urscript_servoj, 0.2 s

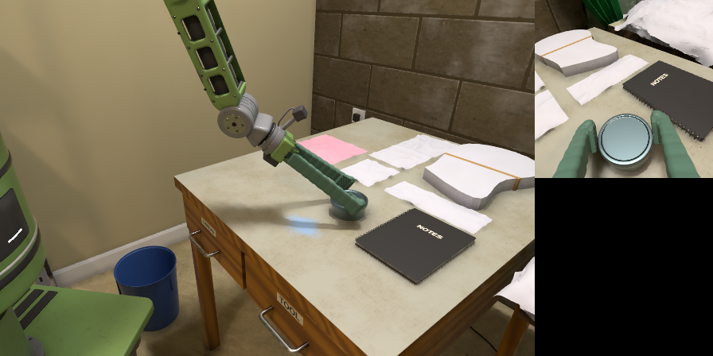R joints -37 65 95 -141 35 -15, 768 383 53, 78 13 -61, 16 -99 -1, 87. Torso joints 24. Camera 703 -373 482, -15 87 -46, 99 16 -2
servoj([-0.6494, 1.1412, 1.6503, -2.4532, 0.6156, -0.2697])
rq_move(97)
set_torso([0.024])

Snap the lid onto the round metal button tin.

servoj([-0.6496, 1.1539, 1.6414, -2.4560, 0.6190, -0.2661])
rq_move(117)
